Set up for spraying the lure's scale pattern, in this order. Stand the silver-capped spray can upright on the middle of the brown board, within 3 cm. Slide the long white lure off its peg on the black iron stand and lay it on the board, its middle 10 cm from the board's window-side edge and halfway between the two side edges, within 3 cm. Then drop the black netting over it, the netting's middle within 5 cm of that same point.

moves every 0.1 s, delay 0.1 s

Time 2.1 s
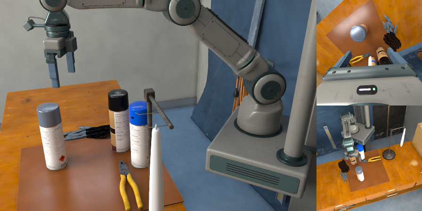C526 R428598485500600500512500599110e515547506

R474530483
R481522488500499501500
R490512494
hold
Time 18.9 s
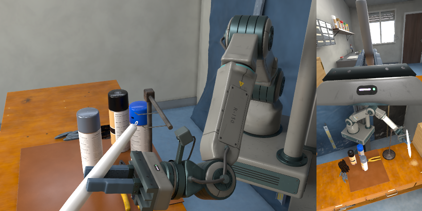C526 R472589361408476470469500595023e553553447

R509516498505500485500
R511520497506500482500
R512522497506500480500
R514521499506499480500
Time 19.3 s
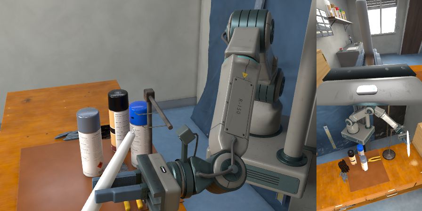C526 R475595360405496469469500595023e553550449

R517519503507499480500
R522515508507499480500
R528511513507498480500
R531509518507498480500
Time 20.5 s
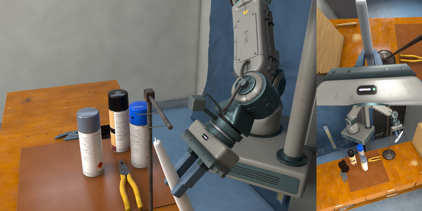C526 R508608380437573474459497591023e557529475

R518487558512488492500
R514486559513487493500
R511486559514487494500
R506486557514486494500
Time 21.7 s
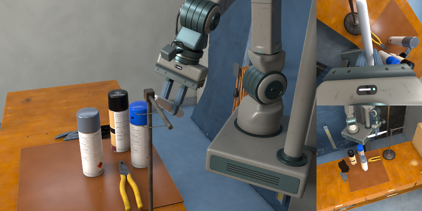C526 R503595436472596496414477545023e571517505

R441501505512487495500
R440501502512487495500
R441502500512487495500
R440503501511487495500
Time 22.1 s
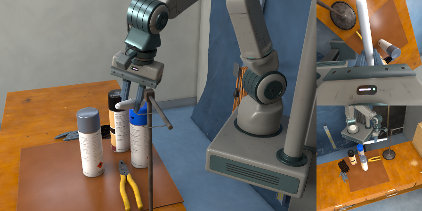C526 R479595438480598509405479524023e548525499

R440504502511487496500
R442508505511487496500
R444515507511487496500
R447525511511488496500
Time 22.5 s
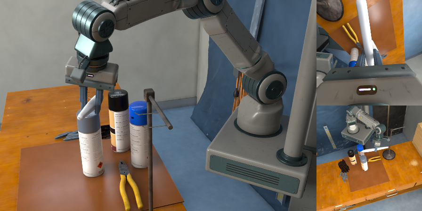C526 R455598439485597521401484503023e526541489

R453533514510489496500
R462541517509490497500
R470546520507491498500
R475549522506492498500
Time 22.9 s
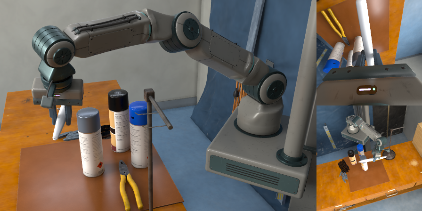C526 R436610444487594532401492485023e513561480

R478551523506493498500
R481553521505494498500
R484555518505495498500
R487555515504496499500
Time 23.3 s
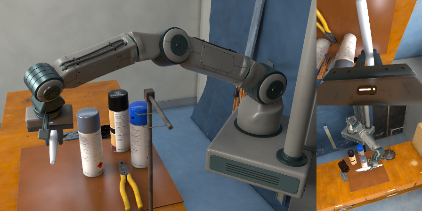C526 R427631453487591539403497475023e506571481

R491558511503497499500
R495554507
R498547503500499500500
R499535500
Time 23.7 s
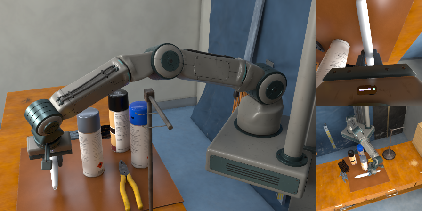C526 R423654458487590542404500471023e502582481

R500523500
R501511500
R500504500
R500501500500500500519
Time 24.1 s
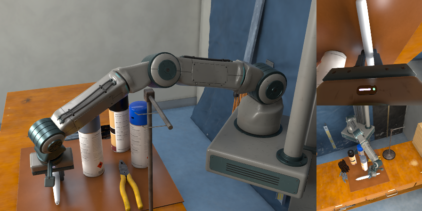C526 R423665458486590542405500470023e501587481

hold
hold
hold
hold
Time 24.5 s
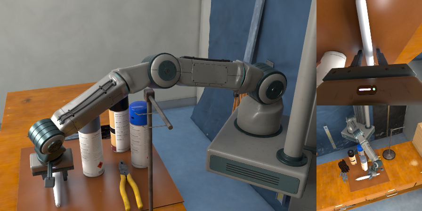C526 R423665458487590542405500470042e500587480

hold
R501489498
R501477499500501500500
R498465507498505501500
R496464520497510501500
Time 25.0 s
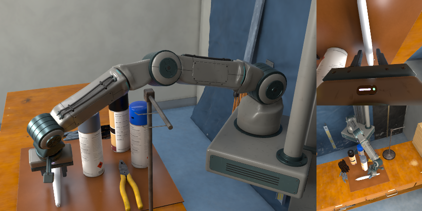C526 R423660457487590542404500471042e501585480

R491473535495514502500
R489487544494517502500
R487496549493519503500
R487498549493520503500
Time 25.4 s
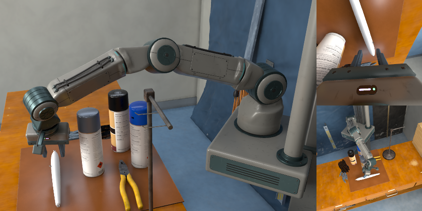C526 R419651471492592537400495491042e500579488

R490497549494519502500
R492497547494519502500
R497497545493519502500
R502497543493519503500
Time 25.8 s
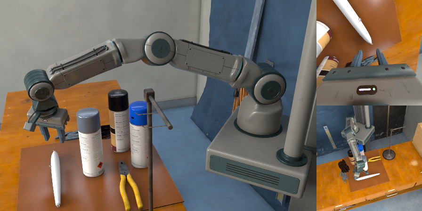C526 R415650491498595530402492519042e498577501

R508497541493519503500
R513497538494519503500e509477536
R519497536494519502500
R524498534493519502500
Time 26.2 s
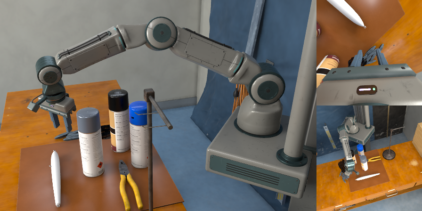C526 R419649507501598521411491545042e500570515

R529498532493519502500
R534498530493519502500
R539497528494519502500
R544497525493519502500
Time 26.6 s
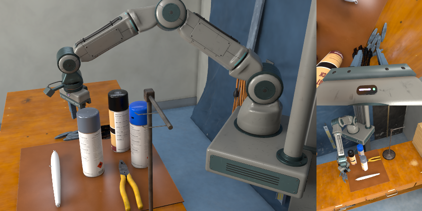C526 R431648520502599511427494568042e508557528

R546498522494518502500
R545499520494517502500
R536499516495513502500
R525499511497509501500
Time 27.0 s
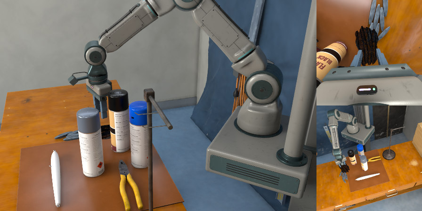C526 R449648529500600502446498584042e522543535

R512499505
R504500501
hold
hold
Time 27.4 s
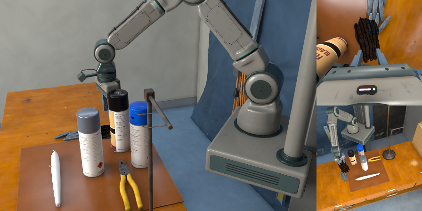C526 R454647531500600501450499587042e527539537

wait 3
R499500500499501500500
hold
R499500501500500500500
R500500500
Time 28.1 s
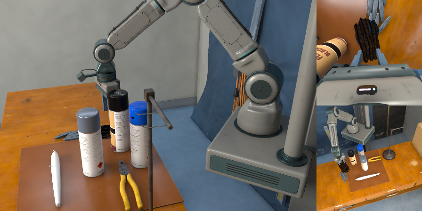C526 R454647530500600500451500587042e526540537

hold
hold
R500511500500499500500
R500524499500497500500
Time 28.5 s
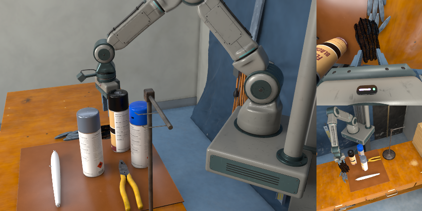C526 R454647530500600500450500587042e526540537

R501536498500496500500
R500538498500497500500
R501533499500498500500
R500523501
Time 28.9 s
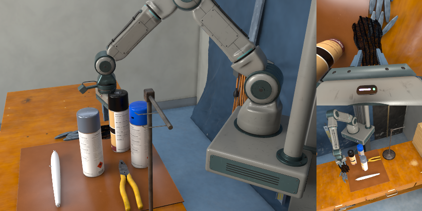C526 R454659530500600500447500585042e521545538

R500512500
R500505500
hold
hold
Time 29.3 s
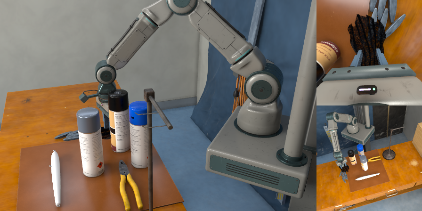C526 R454666530500600500446500584042e518548539

R500500500500500500490
R500500500500500500490
R500500500500500500490
R500500500500500500490
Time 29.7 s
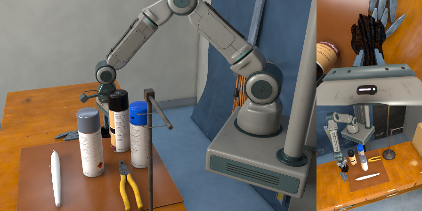C526 R454666530500600500446500584032e518548539

R500500500500500500490
R500500500500500500490
R500500500500500500492
R500500500500500500494
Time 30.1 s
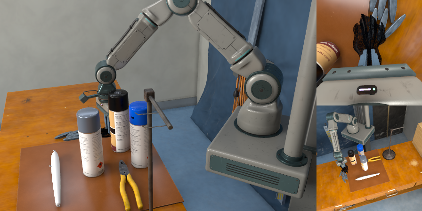C526 R454666530500600500446500584012e518548539

hold
hold
hold
hold
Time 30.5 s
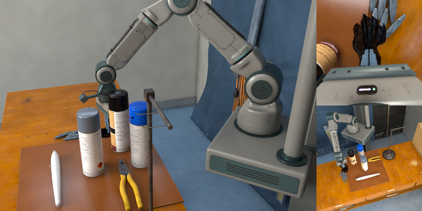C526 R454666530500600500446500584003e518548539

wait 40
R501489500
R500477500
R496463497500498500500
R491457492499495500500
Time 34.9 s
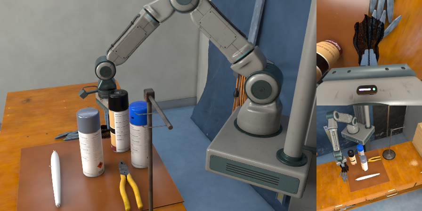C526 R454660530500600500446500584003e520546538

R479464482500490500500
R468476473500485500500
R460489466500481500500
R459494465500480500500
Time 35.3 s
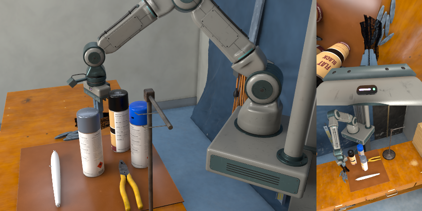C526 R444647522500600500433500574003e521544536

R463496465500480500500
R466496464500480500495
R470496464500480501500
R474497465500481501500
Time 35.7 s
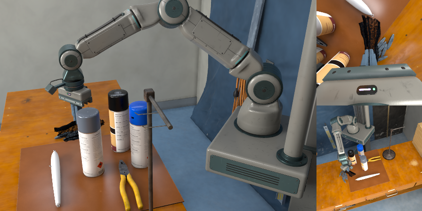C526 R429646507501600500415501553002e510555530

R478497464499481501500
R482498464499480500500
R486499464500480501500
R490499463500480501500
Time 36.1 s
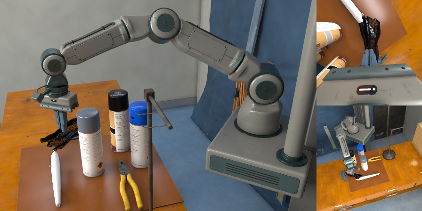C526 R420645493500600499404501528002e502565521

R494499463500480501500
R497500463500480500500
R502501462500481500500
R506502461500481500500
